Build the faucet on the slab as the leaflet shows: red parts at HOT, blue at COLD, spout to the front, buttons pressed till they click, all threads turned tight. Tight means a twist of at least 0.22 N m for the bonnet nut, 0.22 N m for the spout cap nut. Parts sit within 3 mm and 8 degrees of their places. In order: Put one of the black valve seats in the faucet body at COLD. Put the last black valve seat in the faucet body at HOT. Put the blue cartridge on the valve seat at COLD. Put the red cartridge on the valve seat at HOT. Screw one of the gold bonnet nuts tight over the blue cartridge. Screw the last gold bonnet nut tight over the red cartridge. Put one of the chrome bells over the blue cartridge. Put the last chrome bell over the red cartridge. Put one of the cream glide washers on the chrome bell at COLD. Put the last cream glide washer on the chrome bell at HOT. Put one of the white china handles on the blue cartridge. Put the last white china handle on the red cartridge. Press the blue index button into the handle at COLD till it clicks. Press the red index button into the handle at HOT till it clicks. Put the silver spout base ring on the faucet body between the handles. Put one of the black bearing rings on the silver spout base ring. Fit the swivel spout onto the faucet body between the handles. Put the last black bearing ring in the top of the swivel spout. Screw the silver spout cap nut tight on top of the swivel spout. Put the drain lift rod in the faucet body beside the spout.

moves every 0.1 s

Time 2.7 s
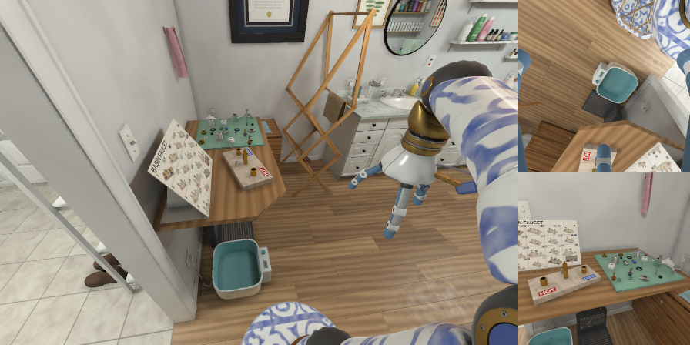C539 R572581328499600499401499485142t500418647i571541647m429541647e545533253

hold
R500502500
R500509500e500509500
R500517500e500518500
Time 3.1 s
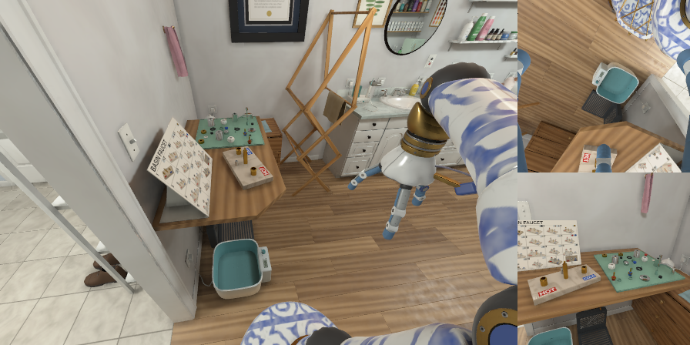C539 R572582328499600499401499485142t500418647i571541647m429541647e545533253

R500523500e500523500
R500526500e500522499
R500524500e500521499
R500521500e500521500
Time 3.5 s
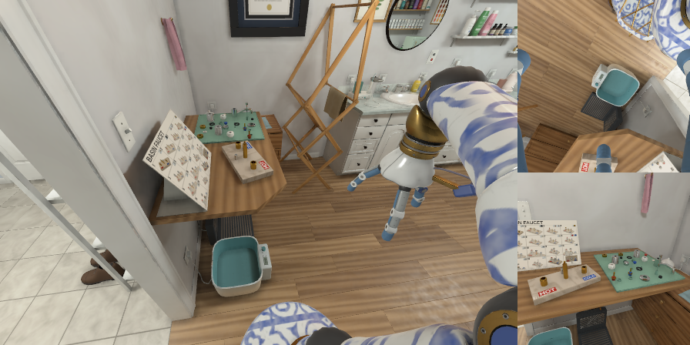C539 R572583328499600499401499485142t500418647i571541647m429541647e545532253

R500520500e500521500
R500519500e500521500
R500513500e500519501
Re500510501
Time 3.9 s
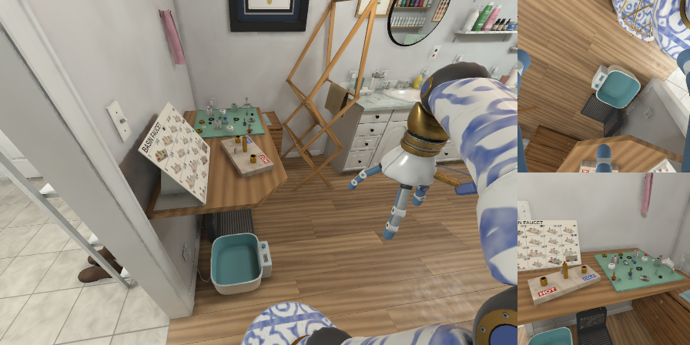C539 R572581328499600499401499485142t500418647i571541647m429541647e545532253

hold
hold
hold
hold
B501499500
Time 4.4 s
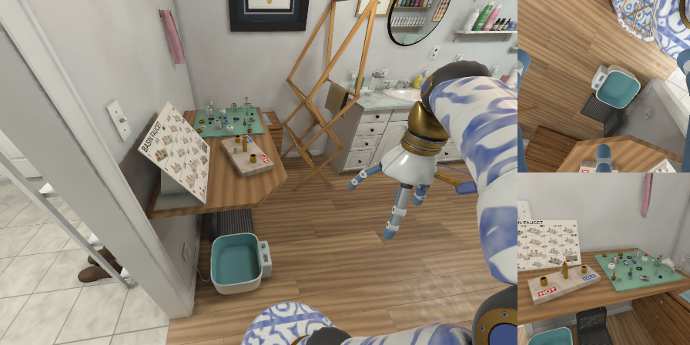C539 R572581328499600499401499485142t500418647i571541647m429541647e545533253

B505495500
B511488500
B519480500
B526473500
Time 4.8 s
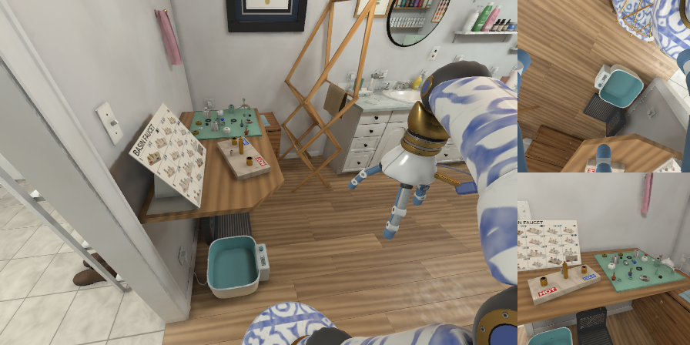C539 R572581328499600499401499485142t500418647i571541647m429541647e544533251

B532466501
B537461501
B541457500
B544454500
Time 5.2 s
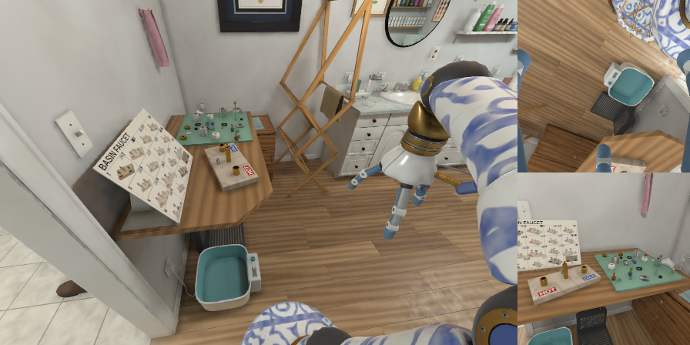C539 R572581328499600499401499485142t500418647i571541647m429541647e545533253

B546451501
B547450501
B546451500
B544453500
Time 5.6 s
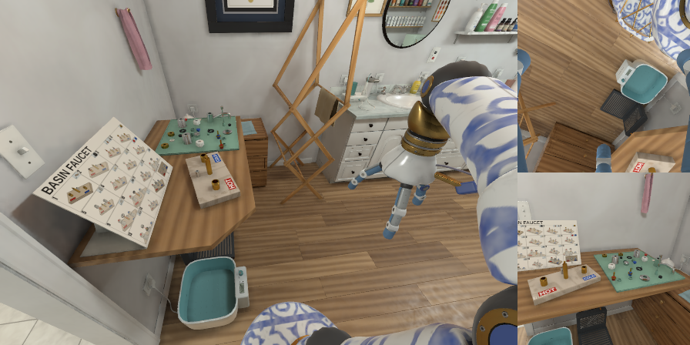C539 R572581328499600499401499485142t500418647i571541647m429541647e543533250

B541457500
B537461500
B532467500
B525474501
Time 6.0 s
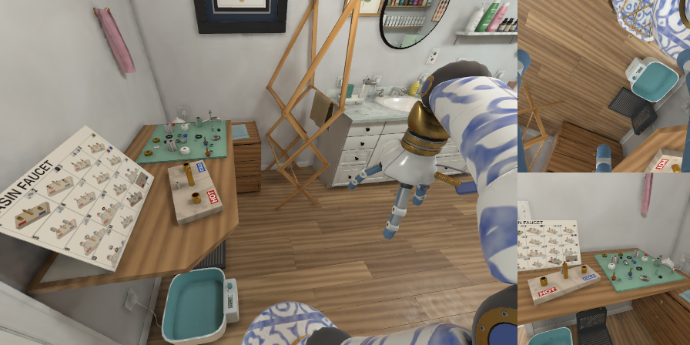C539 R572581328499600499401499485142t500418647i571541647m429541647e545533253

B518481501
B511488500
hold
B502497503
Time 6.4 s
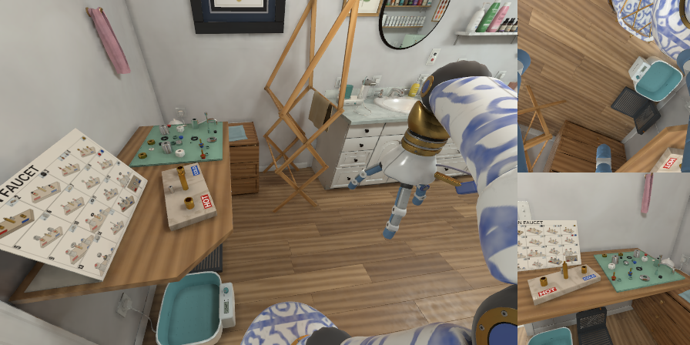C539 R572581328499600499401499485142t500418647i571541647m429541647e545533253

B505495507
B509492511
B512489515
B515485519
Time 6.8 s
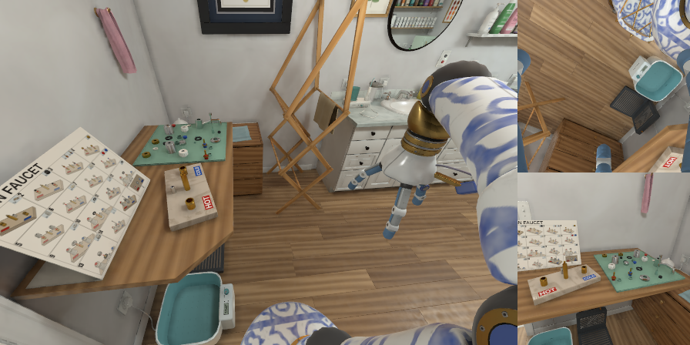C539 R572581328499600499401499485142t500418647i571541647m429541647e545533252

B518482523
B522478528
B525476532
B529473535
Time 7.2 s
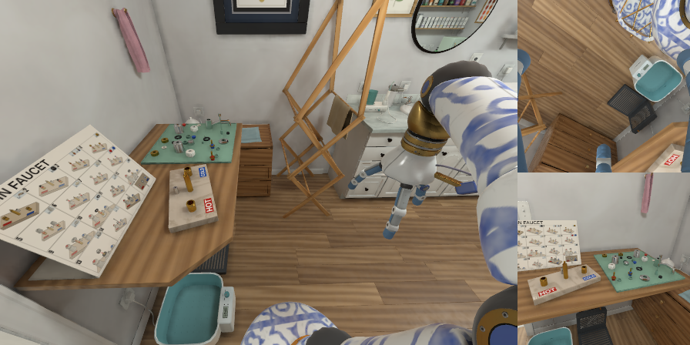C539 R572581328499600499401499485142t500418647i571541647m429541647e544533251

B532470539
B534467542
B536465545
B540463549
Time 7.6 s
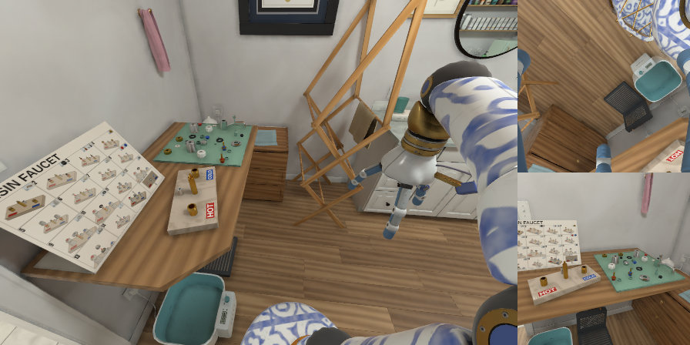C539 R572581328499600499401499485142t500418647i571541647m429541647e543533251

B542461551
B544459554
B547456557
B549455559
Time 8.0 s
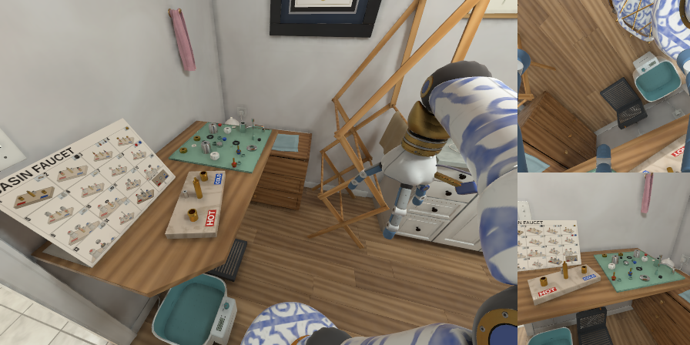C539 R572581328499600499401499485142t500418647i571541647m429541647e543533250

B550454561
B552452563
B553452563
B555451566
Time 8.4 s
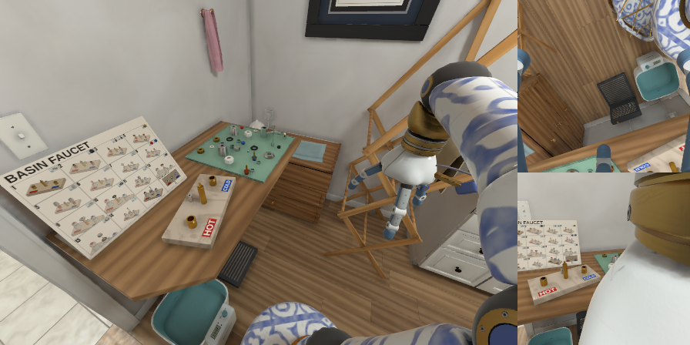C539 R572581328499600499401499485142t500418647i571541647m429541647e543533250

B555450567
B556449568
B556450567
B556449568
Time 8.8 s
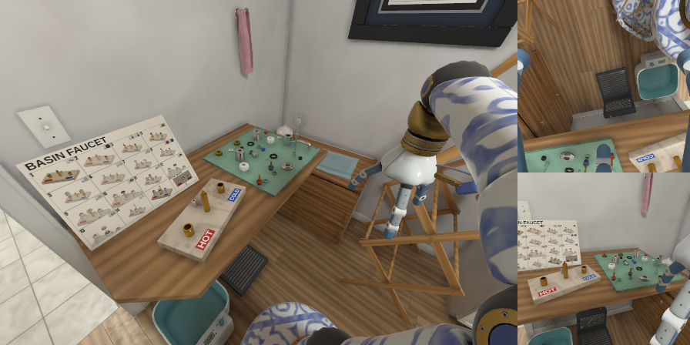C539 R572581328499600499401499485142t500418647i571541647m429541647e543533249

B555450567
B556449568
B556450567
B554451565
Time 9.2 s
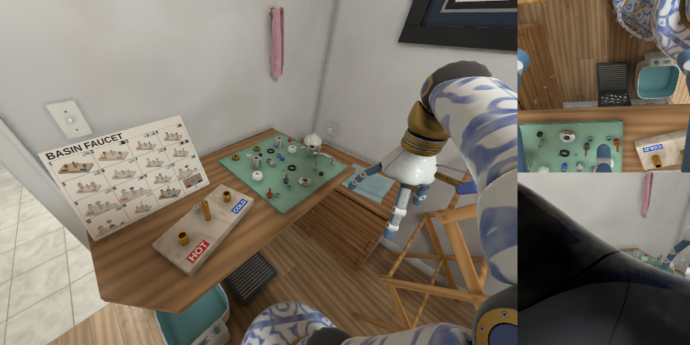C539 R572581328499600499401499485142t500418647i571541647m429541647e543533250

B553452563
B552452563
B550454561
B548455559
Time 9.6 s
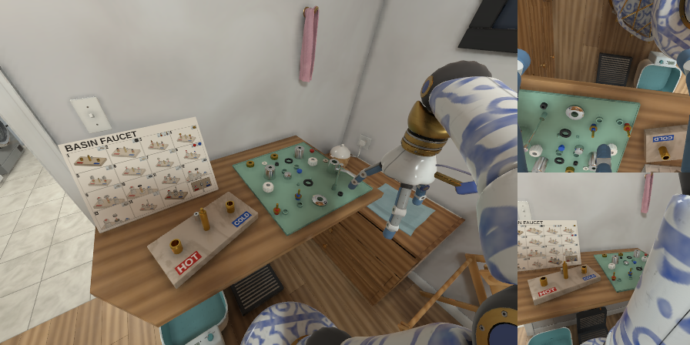C539 R572581328499600499401499485142t500418647i571541647m429541647e543533250

B546457556
B544459554
B543461552
B540463548
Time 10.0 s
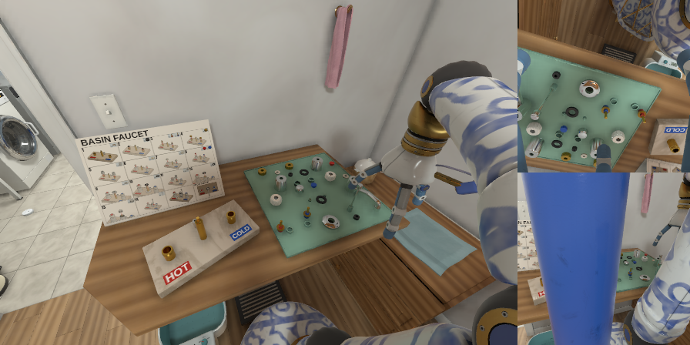C539 R572581328499600499401499485142t500418647i571541647m429541647e543533250

B537465545
B534467542
B531470539
B528473535
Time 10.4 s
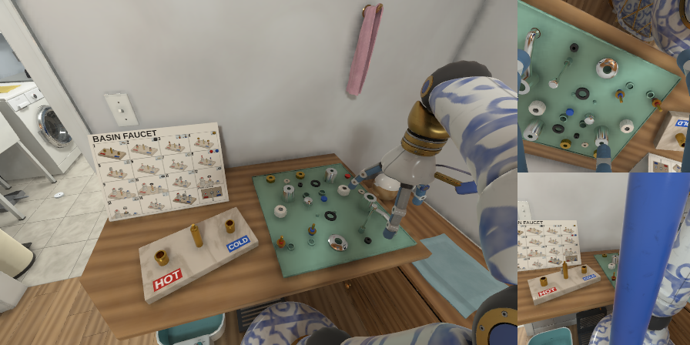C539 R572581328499600499401499485142t500418647i571541647m429541647e544533251

B525476531
B522479527
B519481524
B516485519
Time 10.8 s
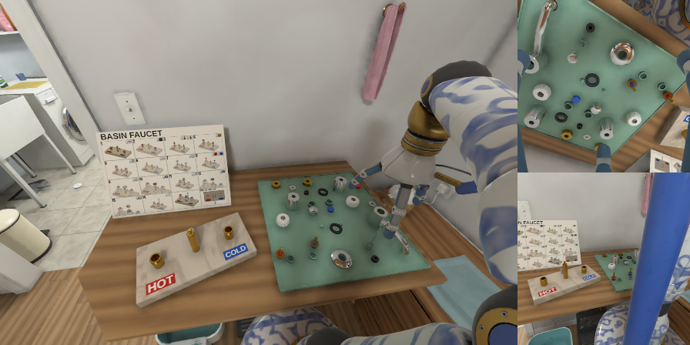C539 R572581328499600499401499485142t500418647i571541647m429541647e544533252

B512488515
B509491511
B505495507
hold
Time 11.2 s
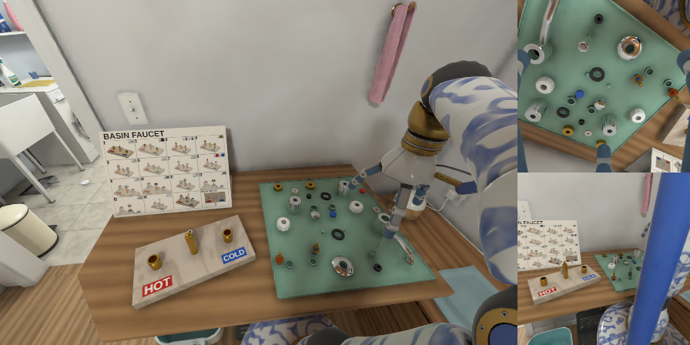C539 R572581328499600499401499485142t500418647i571541647m429541647e545533253

hold
hold
hold
hold
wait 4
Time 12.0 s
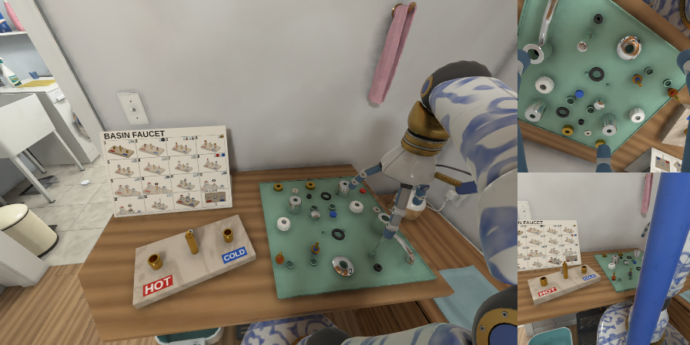C539 R572581328499600499401499485142t500418647i571541647m429541647e545533253

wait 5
Rt500503500i497499500m503498500
R501501499500501500500t500509500i492496500m507496500
R502502498500502500500t500512500i490494500m510494500
R502503498500502500500t500510500i491494500m509495500
R502504498500503500500t500507500i491494500m509495500
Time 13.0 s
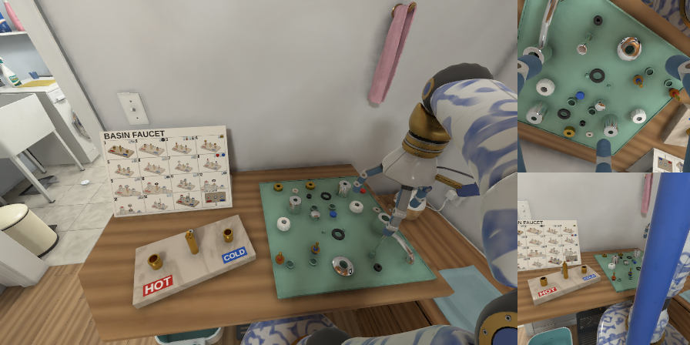C539 R573582328499600499401499487124t500430647i560535647m439535647e545533252

R503505497501504500500t500506500i491495500m509495500
R504505496501504500500t500505500i491495500m509495500
R504506496500505500500t500506500i491495500m509495500
R504507496500506500500t500507500i491495500m509495500
